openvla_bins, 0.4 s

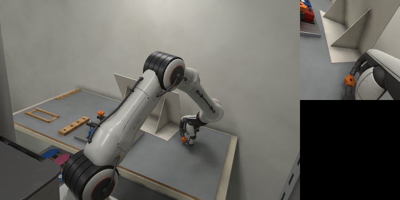R 184 216 1209, -11 90 42, -26 -44 86, 16, tips 24 40 154, 25 91 156, 9 63 90, -14 58 81, -30 58 73. Base. Camera 683, 11 -91 -39

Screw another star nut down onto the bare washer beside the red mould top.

87 121 73 131 114 122 2 128 128 128 128 128 128 128 129 128 127 131 126 126 129 127 128 128 128
